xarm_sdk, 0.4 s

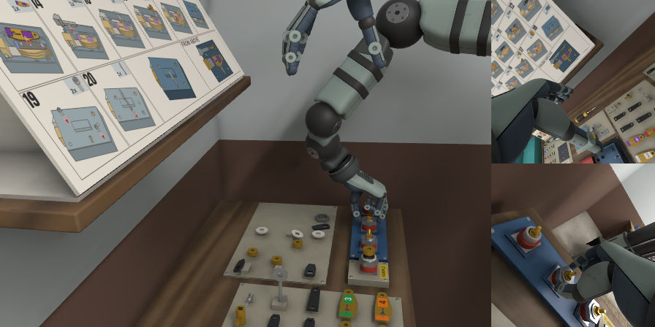R 381 -351 842, 0 0 -100, -100 6 0, 17, tips 14 20 104, 12 60 105, 6 37 53, -9 35 47. L 487 20 1233, 0 0 -100, -100 0 0, 81, tips 13 10 103, 18 -89 104, 3 -89 105, -11 -90 102. Base. Camera 537 585 1320, 10 -93 -34, -99 -9 -6
right.set_servo_cartesian([381.4, -351.4, 841.5, 179.8, 0.0, -93.7])
right.set_gripper_position(176)
right.move_thumb(14.3, 19.5, 104.4)
right.move_index(12.2, 60.3, 105.0)
right.move_middle(5.6, 37.4, 53.0)
right.move_ring(-8.7, 35.3, 47.2)
left.set_servo_cartesian([487.2, 20.2, 1233.1, 179.9, 0.2, -90.0])
left.set_gripper_position(850)
left.move_thumb(12.6, 10.3, 103.3)
left.move_index(17.7, -89.0, 104.3)
left.move_middle(3.3, -89.5, 105.3)
left.move_ring(-10.6, -90.1, 102.1)
base.move(0.0, 0.0, 0.0)

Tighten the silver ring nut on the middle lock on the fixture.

right.set_servo_cartesian([380.6, -349.8, 842.2, 180.2, 0.3, -44.7])
right.set_gripper_position(249)
right.move_thumb(14.5, 15.4, 103.4)
right.move_index(12.2, 65.1, 105.1)
right.move_middle(5.6, 37.5, 53.0)
right.move_ring(-8.7, 34.8, 47.2)
left.set_servo_cartesian([487.0, 21.4, 1233.2, 179.8, 0.1, -90.0])
base.move(0.2, -0.2, 0.0)
